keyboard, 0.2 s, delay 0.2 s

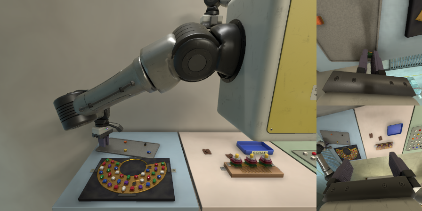R 254 -113 871, 0 100 0, 100 0 2, 94. L -285 415 790, 0 100 0, -43 0 -90, 13. Camera 456, 0 25 97, 100 -1 0

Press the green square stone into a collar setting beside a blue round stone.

L> d36 r7 s25 q3 x13
